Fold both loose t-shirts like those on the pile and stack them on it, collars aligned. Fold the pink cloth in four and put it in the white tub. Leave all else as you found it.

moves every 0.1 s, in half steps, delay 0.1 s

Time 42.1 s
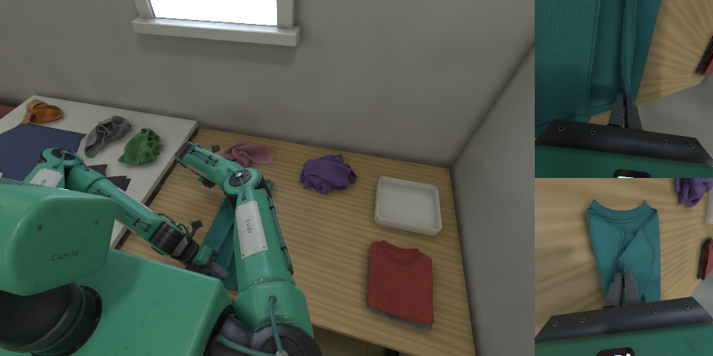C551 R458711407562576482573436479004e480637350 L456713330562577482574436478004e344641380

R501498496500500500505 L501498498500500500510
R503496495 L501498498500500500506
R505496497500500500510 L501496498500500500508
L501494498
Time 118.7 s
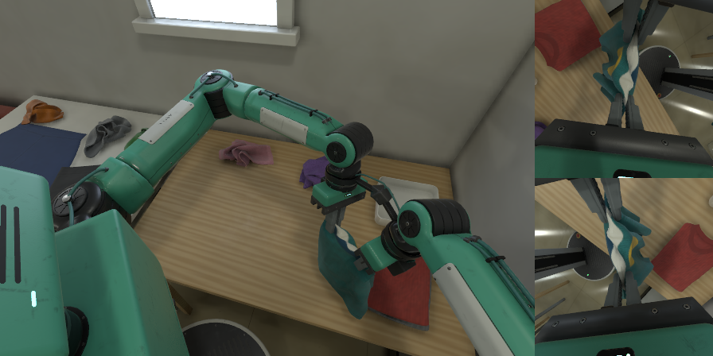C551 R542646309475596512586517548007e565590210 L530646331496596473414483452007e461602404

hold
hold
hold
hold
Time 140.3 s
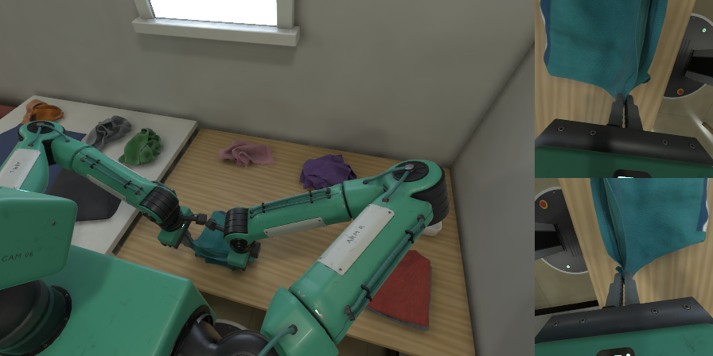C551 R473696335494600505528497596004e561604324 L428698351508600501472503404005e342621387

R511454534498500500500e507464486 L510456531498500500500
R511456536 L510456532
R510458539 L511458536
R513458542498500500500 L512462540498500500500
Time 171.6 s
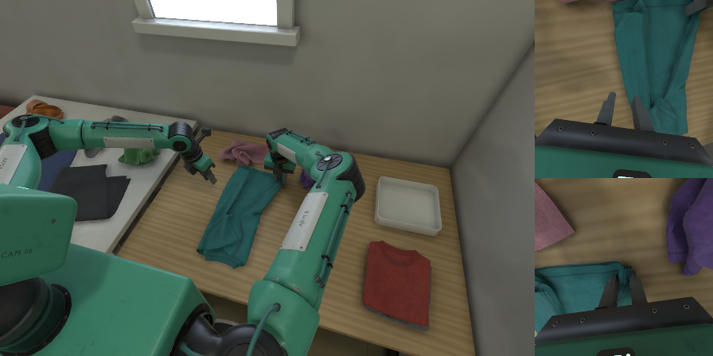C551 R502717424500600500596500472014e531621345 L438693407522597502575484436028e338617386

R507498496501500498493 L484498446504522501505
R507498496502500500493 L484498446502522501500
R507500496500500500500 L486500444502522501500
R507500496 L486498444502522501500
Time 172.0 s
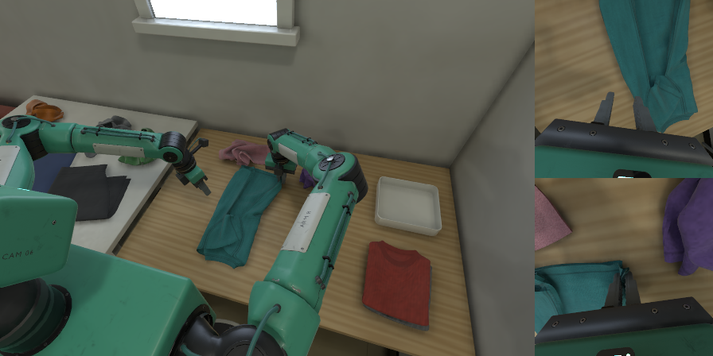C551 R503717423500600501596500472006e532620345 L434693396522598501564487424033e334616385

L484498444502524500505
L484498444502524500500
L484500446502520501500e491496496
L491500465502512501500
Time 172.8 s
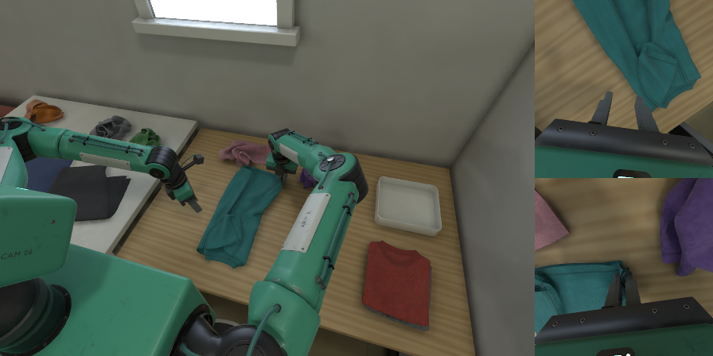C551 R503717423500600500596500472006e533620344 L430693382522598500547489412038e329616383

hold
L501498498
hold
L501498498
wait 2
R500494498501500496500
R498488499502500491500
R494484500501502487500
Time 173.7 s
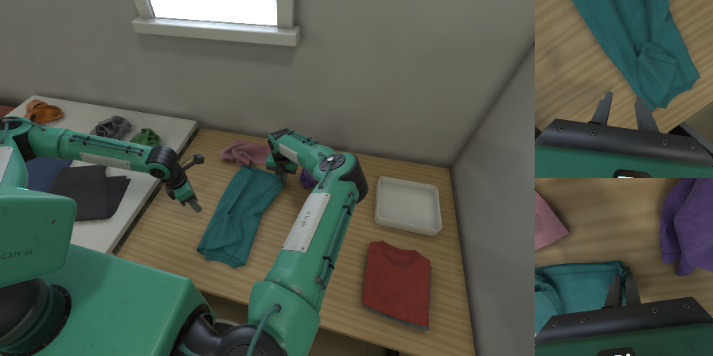C551 R503717423501600500596499472006e532620345 L431693381522598500547489412038e329616383

R492482500500502485500
R489484499500502484500
R489484499501502481500
R486486501501502481500
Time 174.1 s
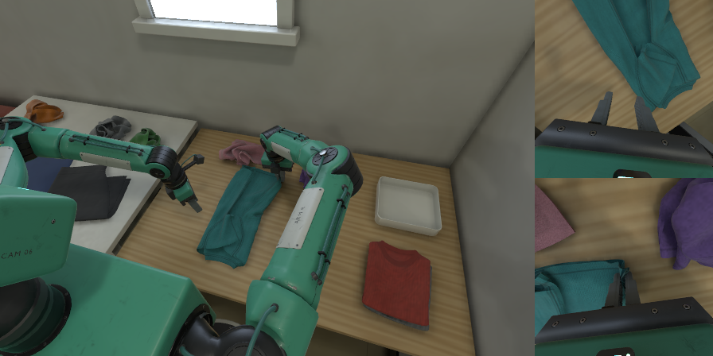C551 R502714423512599500595489470006e529616347 L430693381522598500547489412038e329616383

R488486501501502479500
R484486502501502479500e460508514
R484488502501502479500
R484494500501502479500
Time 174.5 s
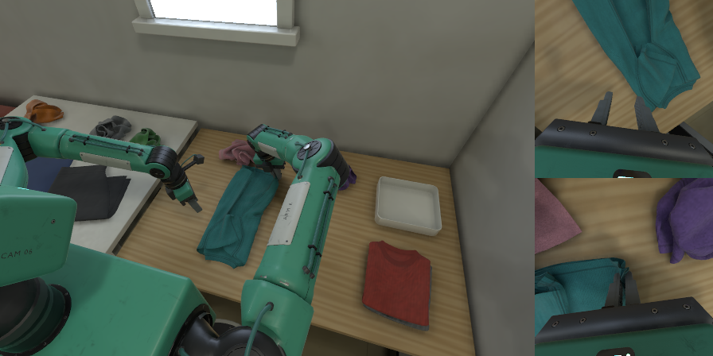C551 R499711424527596501592475469006e521615350 L430693381522598500547489412038e329616383

R482494502501500479500e452518514
R484496502501502479500e455528511
R485500500501502479500e456524507
R488502501501502481500e456528507
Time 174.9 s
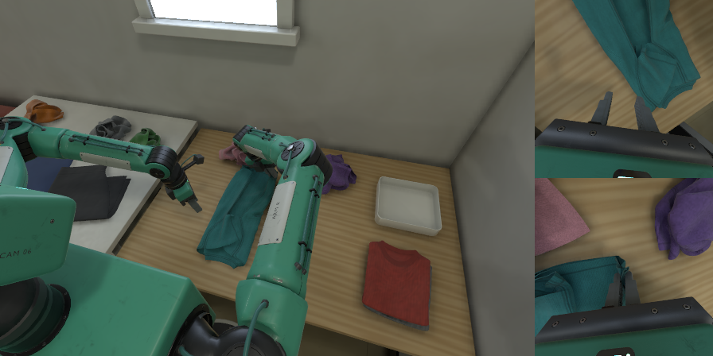C551 R495710425541591500586461468006e513617352 L430693381522598500547489412038e329615383

R488504501502502483500e456530507
R492506500502502483500e458528504
R493506498500500484500e463530501
R496506499500500485500
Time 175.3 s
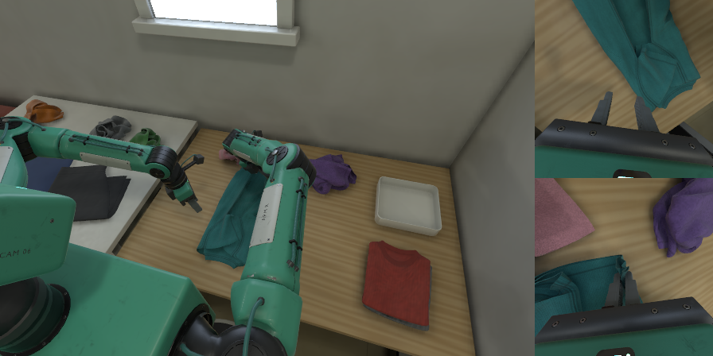C551 R492712426553585500580450466006e504622354 L430693381522598500547489412038e329615383

R498506499501502489500
R497504497e485520498
R501500498501500498500
hold
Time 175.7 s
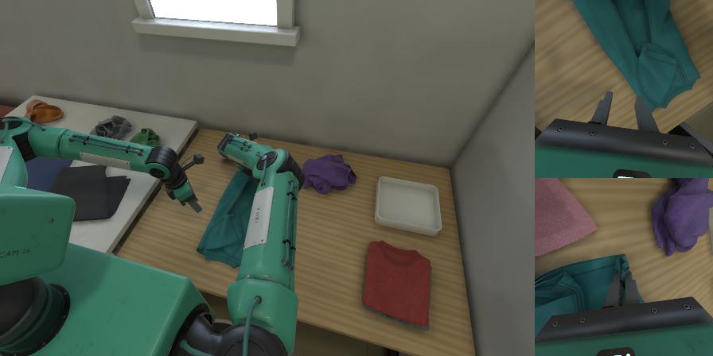C551 R491713426560580500575444465006e500626354 L430693382522598500547489412038e329615383

R501498498
R500498498500500500504
R500496498
R501494496500500502509
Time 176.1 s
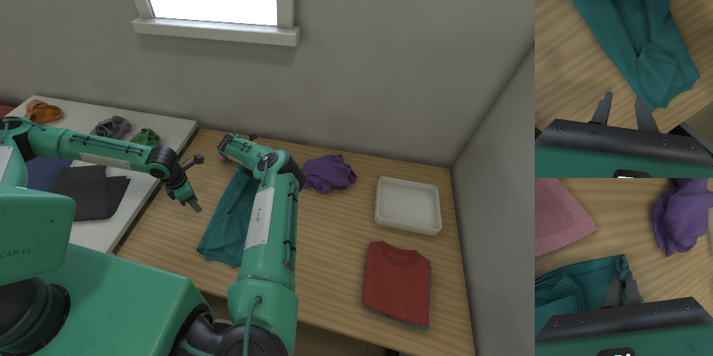C551 R491713426560580500575444465010e500626354 L430693381522598500547489412038e329615383

hold
R501494498500500500509
R500494498
R498494499
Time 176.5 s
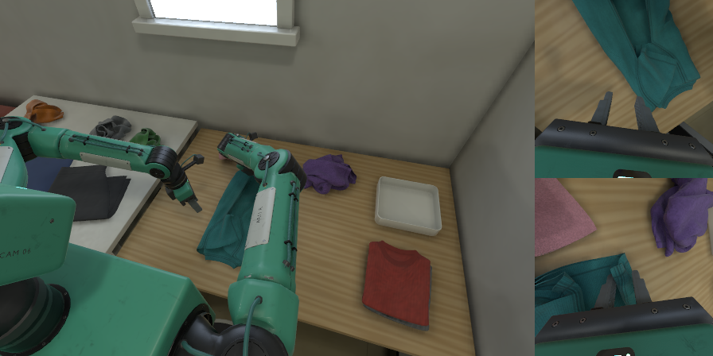C551 R491713426560580500575444465028e500626354 L430693381522598500547489412038e329615383

R494494500500498502500
R486494501501498506500
R478496503501500506500
R472496505501500506500
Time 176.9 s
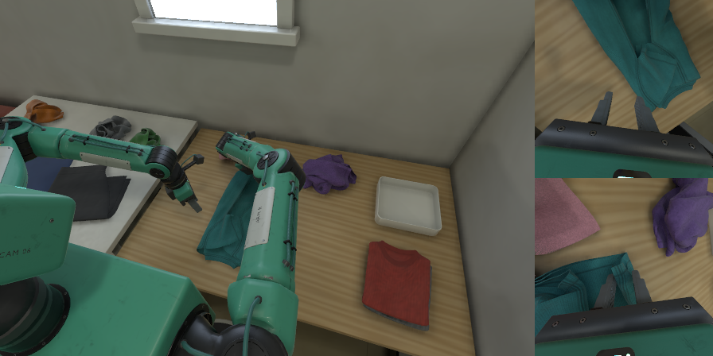C551 R489712427558581501577445466028e500625354 L430693381522598500547489412038e329615383

R467496506501498506500
R468494506501498506500
R476494504501498506500
R484492502502498508503
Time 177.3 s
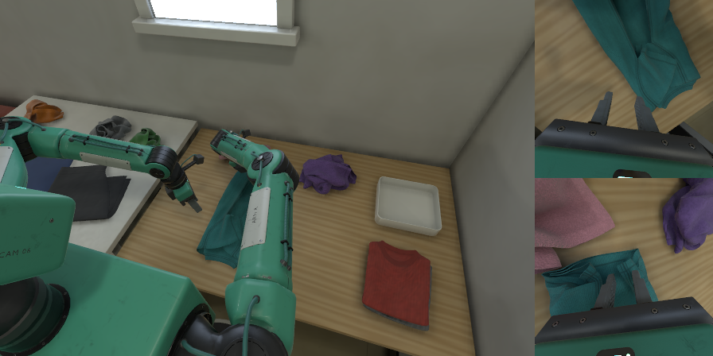C551 R483711429555583502579449466028e496626354 L430693382522598500547489412038e329615383

R491490496501492510500
R498484492500486515503
R501478487498484517500
R500472484496484517503e548470496
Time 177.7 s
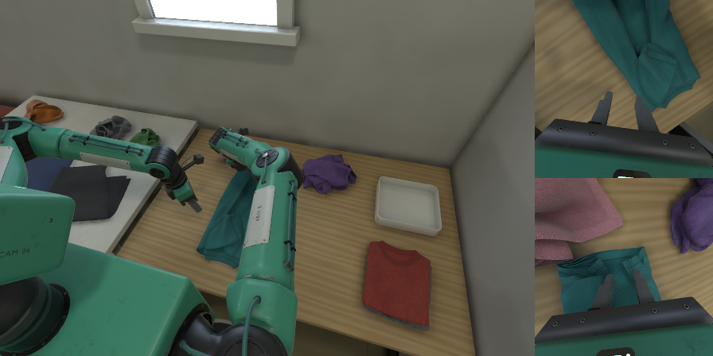C551 R480709429548587505584455471033e501623354 L430693382522598500547489412038e329615383

R497468478496484516500e546470495
R496462476496486516500e548472492
R496460474496484517500e551470489
R498460474496486516500
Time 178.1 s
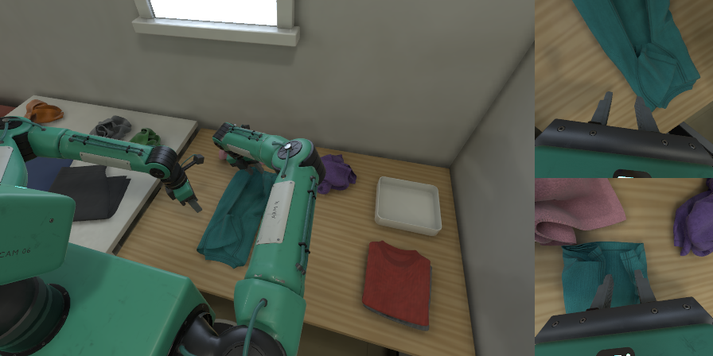C551 R479703425537593508592465482036e512616352 L430693381522598500547489412038e329615383

R499474482498492509500
R500492492499496504503
hold
hold
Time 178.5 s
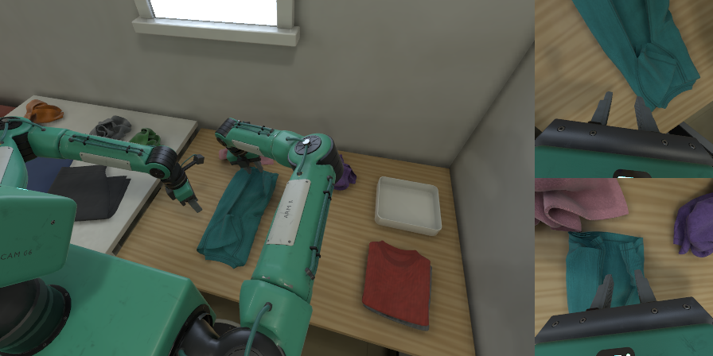C551 R479698422529595509595472490038e519612350 L430693381522598500547489412038e329616383

hold
R501496498
hold
hold
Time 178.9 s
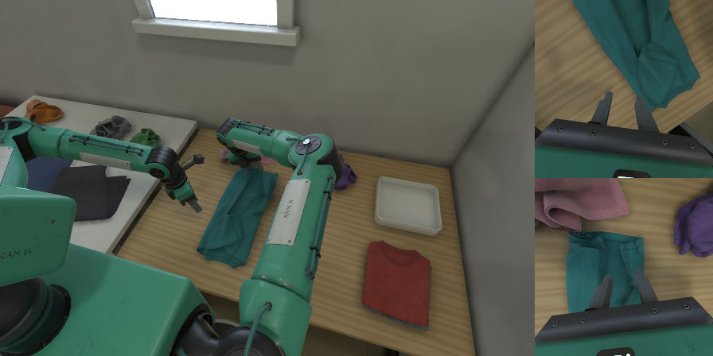C551 R479698422529595509596472490039e520612350 L430693381522598500547489412038e329616383

hold
hold
hold
R501500498
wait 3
R503496462499488502500 L504498484502510500500
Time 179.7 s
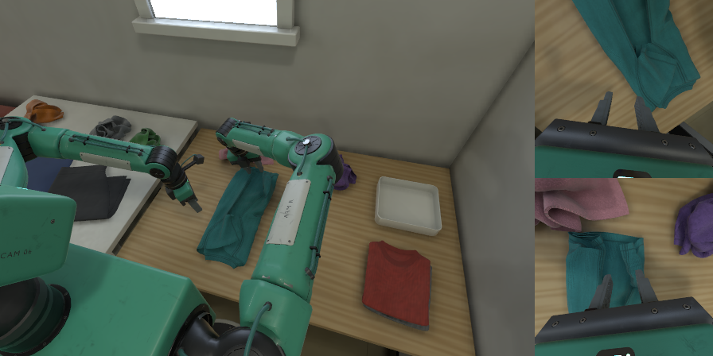C551 R479698422529595509596472490039e519612350 L430693381522598500547489412038e329616383

R504492427498474507500 L505500472502518501500
R505490414498468509500 L508500465504520501500
R504492417496468509500e559482473 L508500465504520501500
R500494419496470507500 L504504468504520501500
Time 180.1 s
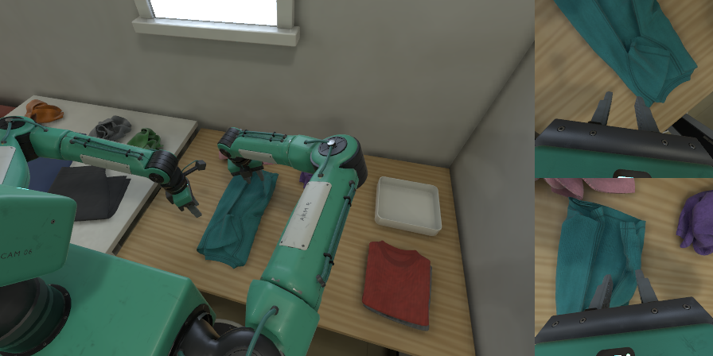C551 R479697408522597512597477508039e531609346 L432693376521598499536491407038e331616383

R499494422496468507500 L503504472502520501500
R499496424494468508500 L505504472502520501500
R500494428494468510500 L505504470504520499500
R499496430496470509500e542490471 L505506472504520499500
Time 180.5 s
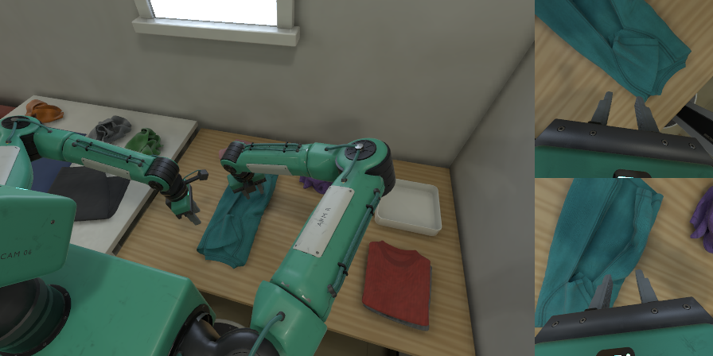C551 R479696392514598513593483531039e542606339 L432694370520598498521494402038e333616384

R497496431496470507500 L504506474504520501500
R494498434496468507500 L504506474504520501500
R492498436496468509500 L504506474504520501500e516496506
R493498440496468509500 L506506476502520501500
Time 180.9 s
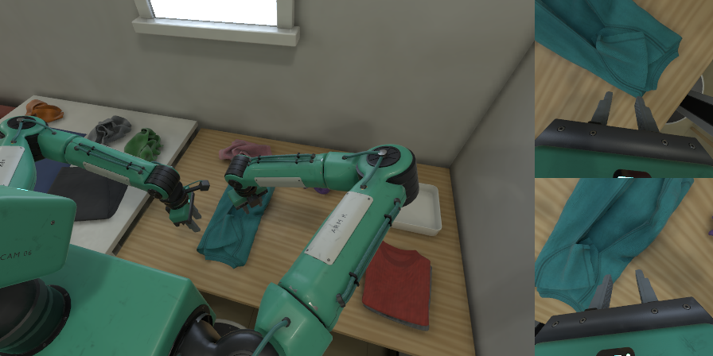C551 R477696378505599513584489553039e550604333 L433696365520598498506497400038e335617385

R494498442496468507500 L504506476502520501500
R490500445496470507500 L505506478504520499500
R487500448496470507500 L503506481504520499500
R487500450498472507500 L503508481504514501500
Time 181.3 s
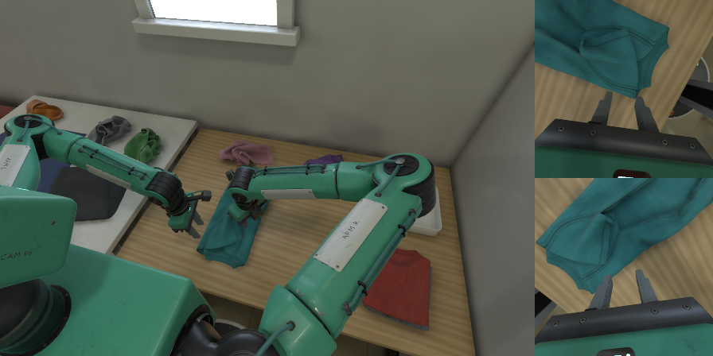C551 R475695366496599511570495571039e556605328 L435697360520598498491500400038e339617386

R488504452501476504500e508502492 L503510481504510501500
R488508453502478501500e501502498 L503510481504510501500
R487510456504476501500e505506497 L503510481502510500500
R485516458505476503500e503514497 L504512483502508500500
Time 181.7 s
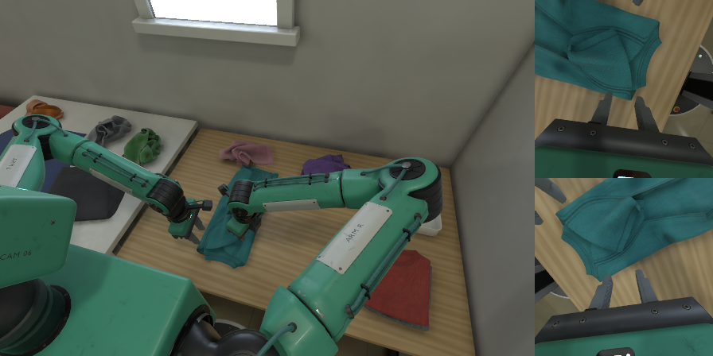C551 R473697356491599510556496583039e559606326 L435700356519598499482503402038e342618387

R485520458503478503500e500514500 L504512483504508501500
R486522460502478501500 L502512485504510501500
R487522464504476501500 L503514487504510501500
R485524465504476501500 L503516487504508499500
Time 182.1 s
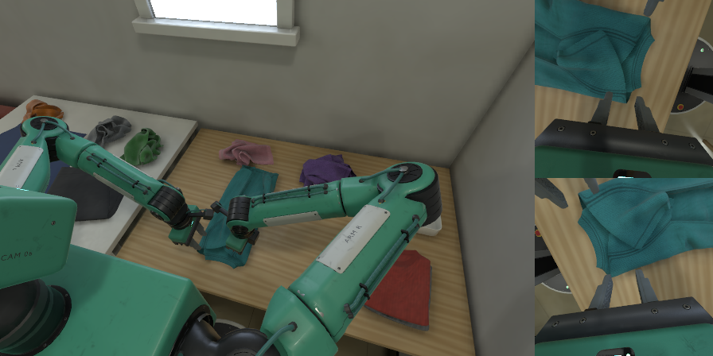C551 R470701347488599511540494591039e559608325 L436703353518598500476505403038e345620388

R486522470503480503500 L503514487504508499500
R491514482500488502500 L502508491
R496504493
hold
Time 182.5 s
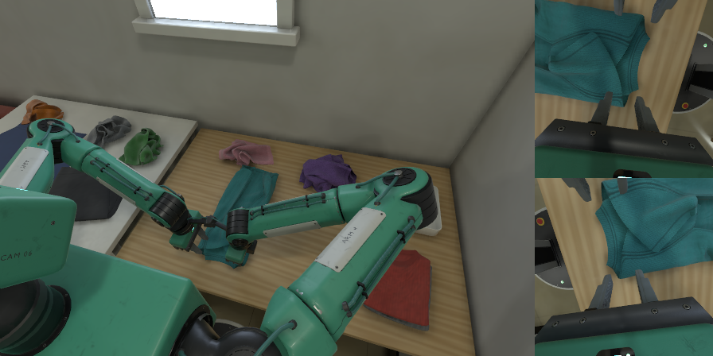C551 R467705342485598511529493596039e559612326 L437705351519598501471507404038e347622388

R500498498
hold
hold
R501512496 L494512501
R502524493 L487524505500500500503
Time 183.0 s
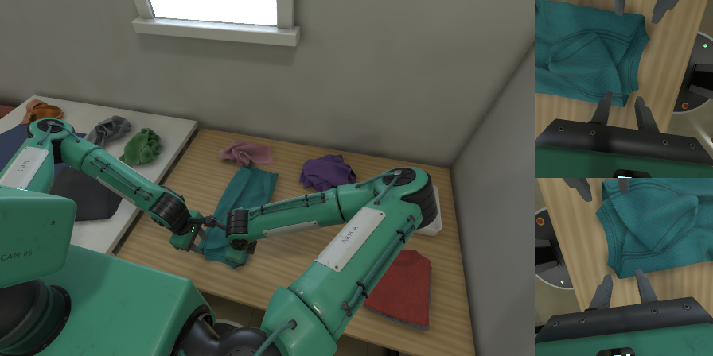C551 R467706342485598511529493595039e559612326 L437706351519598501471507404038e347622388

R502528493 L487528507
R500524494 L491524504
R501520496 L496520499
R500518498 L498518499
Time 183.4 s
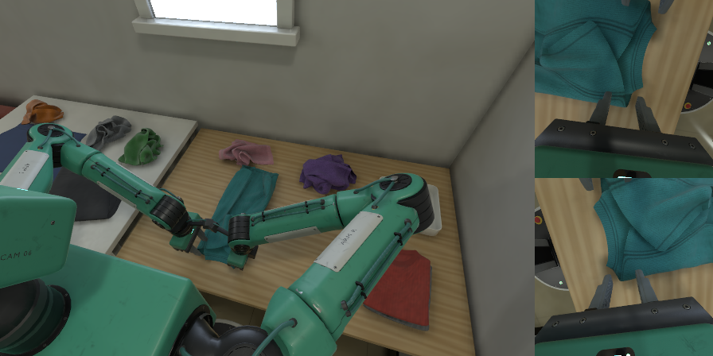C551 R468712341485598511529493595039e559617326 L434712353519598501471507404041e345625387

R500516498 L500516498
R500514498 L500514498
R500508498 L500508498
Le507492502
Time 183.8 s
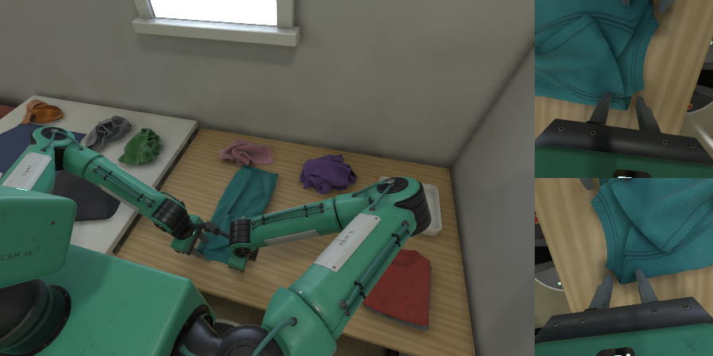C551 R468715341485598511529493595039e558619326 L434715353519598501471507404041e345628387

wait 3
L500498498
hold
R498498499
hold
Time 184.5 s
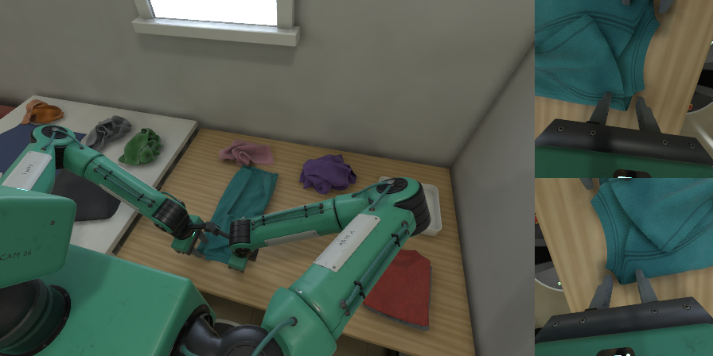C551 R468715341485598511529493595039e558620326 L434715353519598501471507404041e346627387

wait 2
R500500498 L500500498
R500502498 L500502498
R498504500 L500504498
R498504500 L501504498
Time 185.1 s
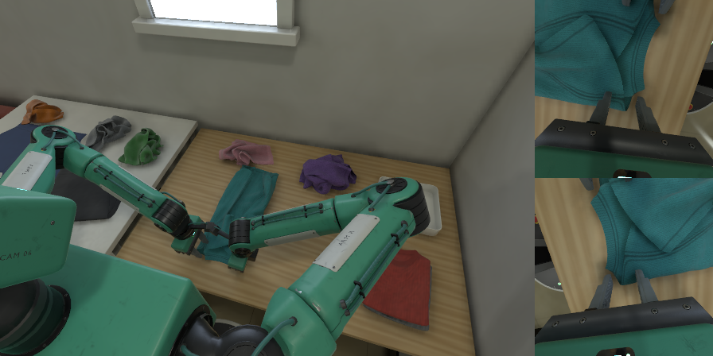C551 R468715341485598511529493595039e558620326 L434715353519598501471507404041e346627387

R498504499 L502504500
R500504498 L502504500
R500504500 L500504498
R500504500 L500504498
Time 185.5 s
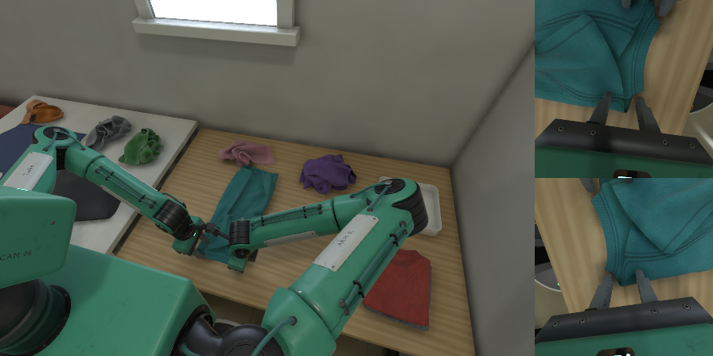C551 R467717342485598511529493595039e557621327 L435717353519598501471507404041e346628387

R498504499 L500504500
R498504499
R500504500500498500496 L500502500500500500494
R500504502 L500502502
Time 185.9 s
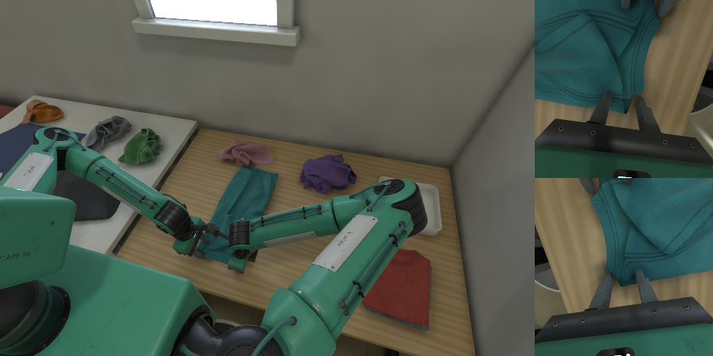C551 R467717342486598512529493595039e557621327 L435717353519598501471507404041e346628387

R501504506500500500490 L501500504500500500489
R501504506 L501502504
R501504504500500500496 L501502506500500500494
R501504504 L501502506
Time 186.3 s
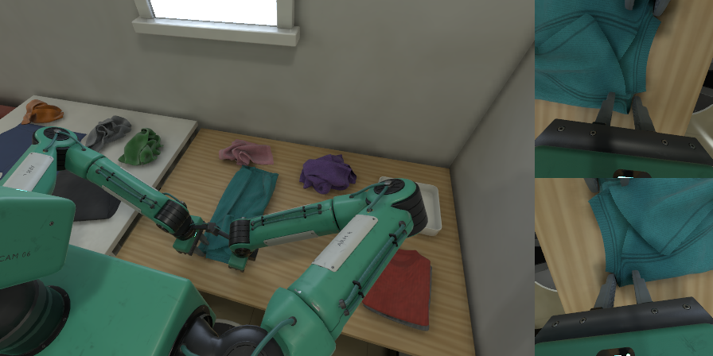C551 R467717343486598512528492596028e557621327 L435717354519598502471507404030e346628387

R501504504498500500495 L501504504500500500495
R501504506 L501502506
R501504506500500500494 L501502506499500502495
R501504506 L501504506
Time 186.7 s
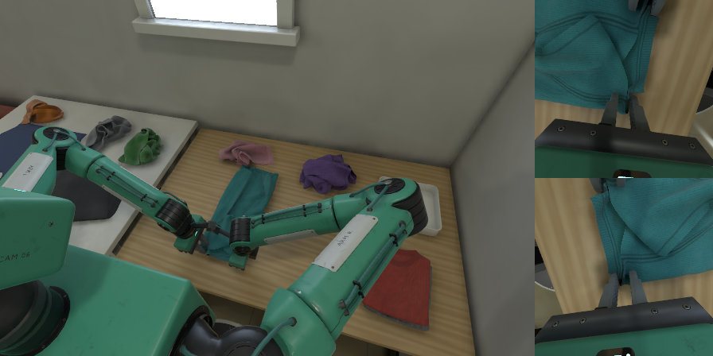C551 R468717344486598512528493596019e557621327 L435717355519598502471507404019e346628387

R501504506500500500493 L501504506500500500493
R504504507500500500493 L502504508500500500493
R503504505 L501504506500500500500
hold
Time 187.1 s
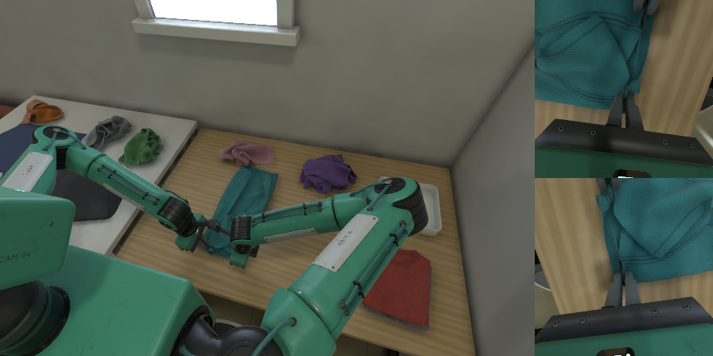C551 R468717345486598512528492596006e557620327 L436717356518598501471507404007e347627387

R500504502 L499502502
hold
L500504500
hold
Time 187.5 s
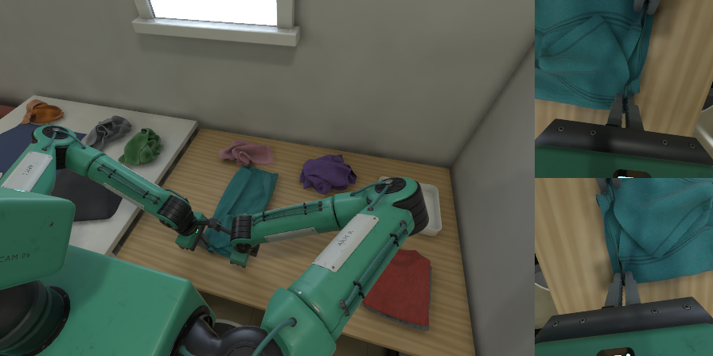C551 R468717346485598512528492596006e557620327 L436717357519598502471507404007e347627387

R502504500500500500490
hold
hold
R500504498
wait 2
R500500492 L496498493
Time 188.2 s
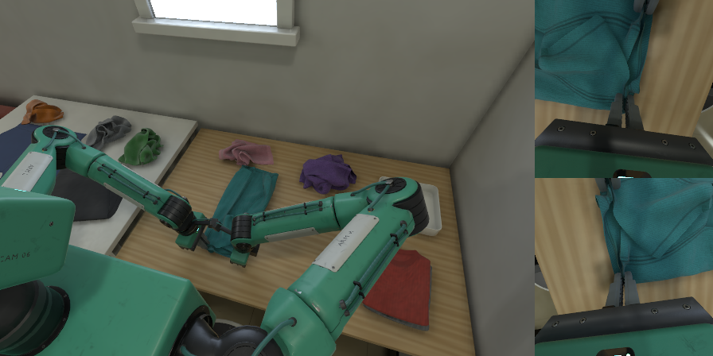C551 R468717346485598512528492596004e558620327 L436717357519598502471507404007e347627387

R499496486 L493494487
R497492480 L492492484
R497490478 L493490481
R497492478 L493490481
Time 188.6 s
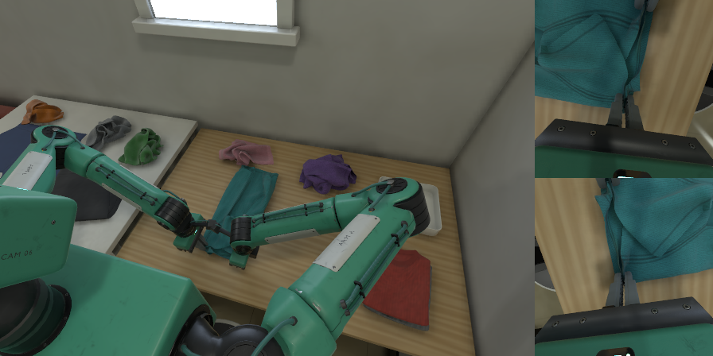C551 R468716343485598512528493596004e558620326 L435716355519598502471507404007e346627387

R495494481 L493492481
R495494479 L493494479502500500500
R494494477502500500500 L492494477
R494496477504500499500 L492496477504500499500
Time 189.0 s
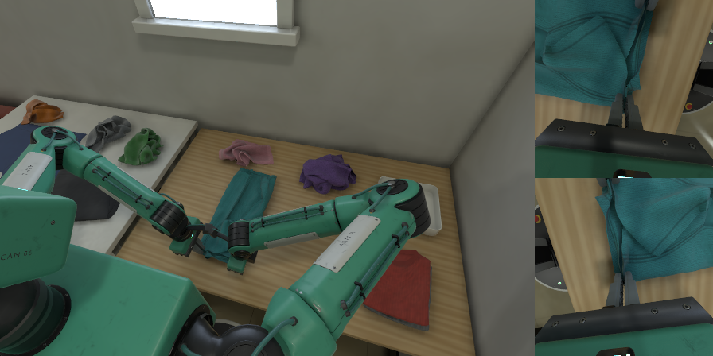C551 R467714339485598512528492596004e558621326 L434714351519598502471508405006e345628387

R494498475504500499500 L492496475504498499500
R494498475504500499500 L492496475504498499500
R491496473504500499500 L494498475504500499500
R493498473 L493498473504500499500
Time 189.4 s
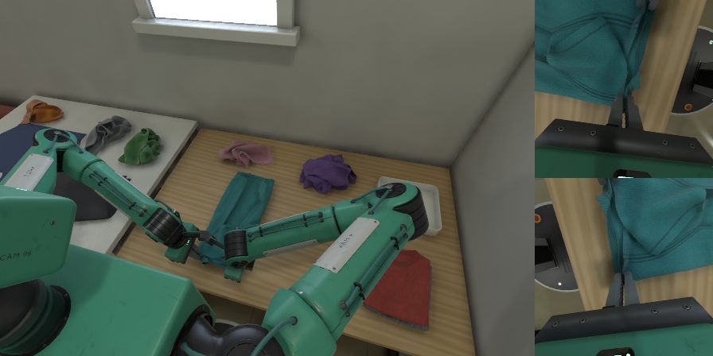C551 R466714334486598515528489595004e558623325 L432714346520598505472511404006e345630386

R493498471503500497500e492506508 L491498471
R493498471 L491498471504500499500
R491498471504500499500 L491500471504500499500
R495500481 L495500481
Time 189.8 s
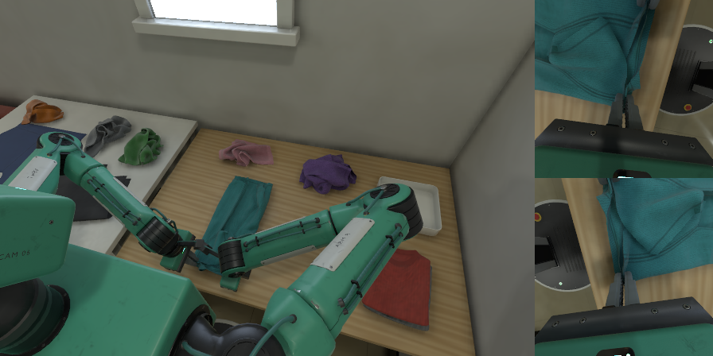C551 R464714328487598517528487595004e557625327 L430714340520598508472513405006e346632386

L498498492
hold
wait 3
L498500499
hold
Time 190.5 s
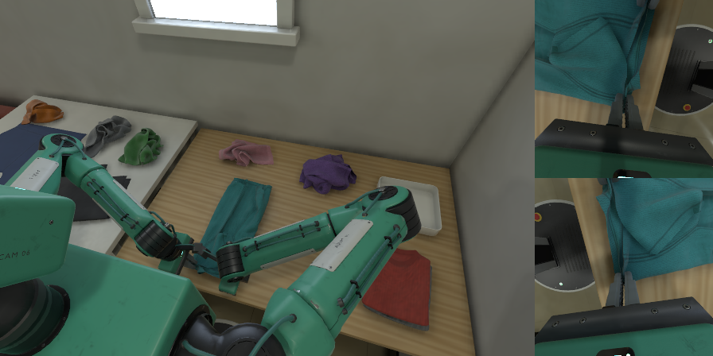C551 R463714327487598518528486595004e556627327 L430714338520598508472513405006e347634386

hold
hold
R501484504498500500500 L501484504e501480506
R502470508496500501500 L502470508496500501500
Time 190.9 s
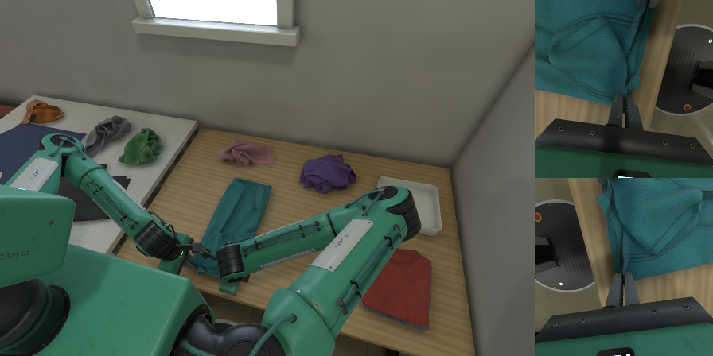C551 R463713327487598518528487595004e556627327 L430714339520598508472513405006e347634386

R503464512494500501500 L503464512494500501500
R504466516494500501500 L504466516494500501500
R504466517494500501500 L506466517494500501500
R505464521494500501500 L507464519495500503500
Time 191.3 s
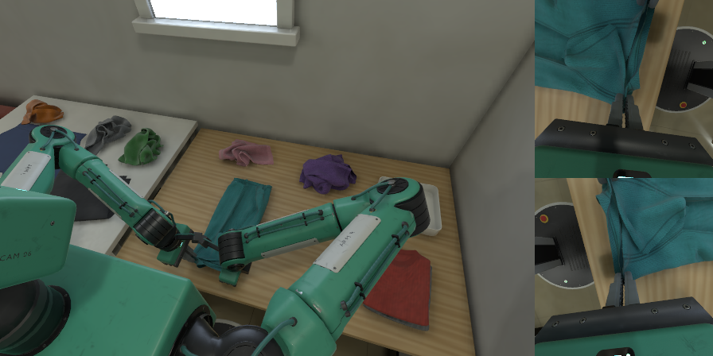C551 R464706330486598514528491595004e558620326 L431706342520598504472509404006e345627387

R506464523494500501500 L506464523495500503500
R508464525492500502500 L507464527492500502500
R510464531492500502500 L508464531492500502500
R509466535492500502500e506460492 L510464532492500502500
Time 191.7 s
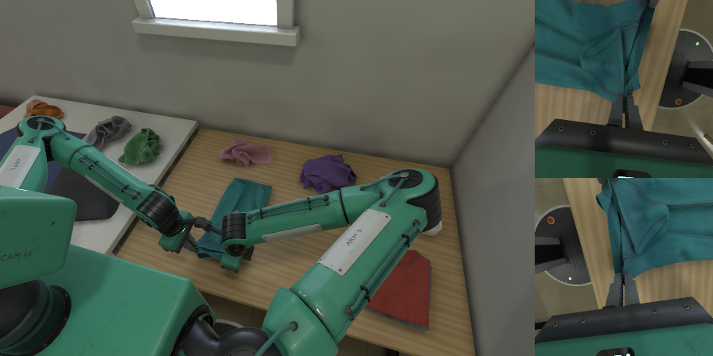C551 R466698336484598508529496596004e560612324 L432698348518598499472504404006e344619387

R509466537492500502500e506464492 L511468534492500502500
R512466540492500502500e502466493 L512466540492500502500
R513468544490500502500e502476493 L513470544490500502500
R512470547490500502500 L514470548490500502500
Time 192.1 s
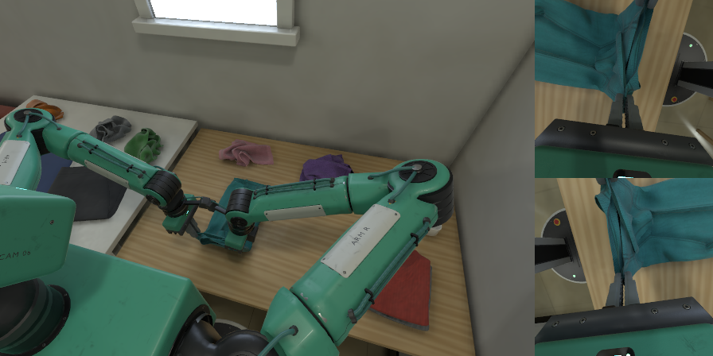C551 R469691344483598502528503596004e562604323 L435691356516598493472498404006e342613387

R515474550490500502500 L515474550491500504500
R516478554492500502500 L515476552493500504500e511484501
R516480556492500502500e499496502 L518480553492500502500e511488503
R516482556490500502500e492500508 L518482555490500502500
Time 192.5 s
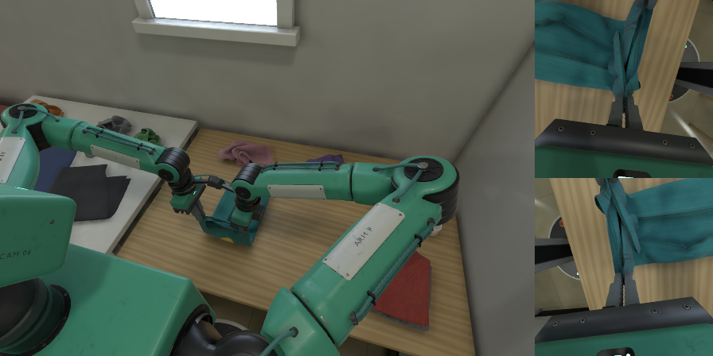C551 R472686356481598495528510595004e562601322 L438686367514598486472490404006e342609387

R515486558490500502500e492504510 L517486558490500502500
R515490560490500502500 L517490560490500502500
R517496560490500502500 L517496558490500502500
R517500558490500502500 L519498557492500502500
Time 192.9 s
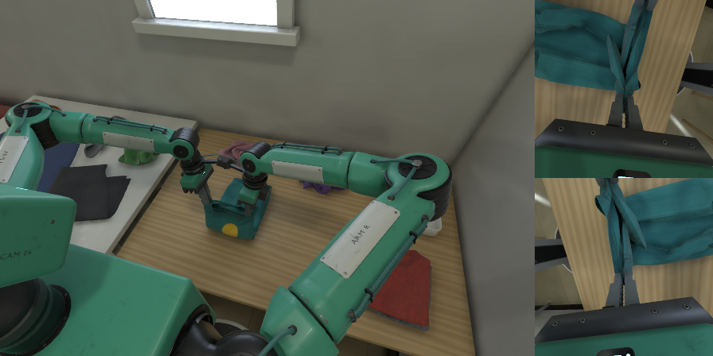C551 R476684369479597488528518594004e560601324 L442684380512597478472482406006e345609388

R517504558490500502500 L519502557492500502500
R517506558492500502500e475516525 L519506557490500502500
R516510556492500502500e473516525 L518510555490500502500
R516514554490500502500e471522526 L518512553492500502500
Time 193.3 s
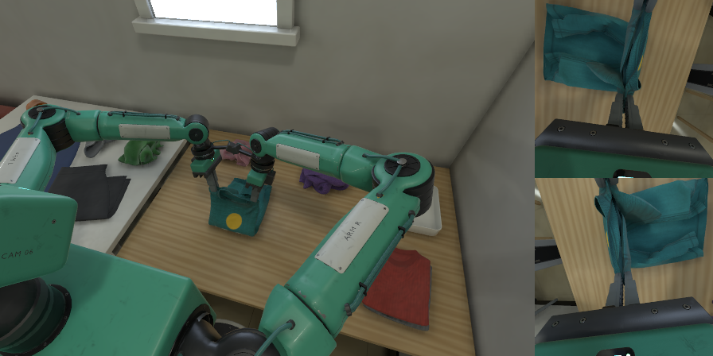C551 R480685382477595481527526593004e556605328 L446685393510595471473474407006e351612389

R515516550490500502500e468530529 L515516550493500504500
R514520548492500502500e468528527 L514520548493500504500
R511522545492500502500 L513524544492500502500
R510526541492500502500 L512524540492500502500
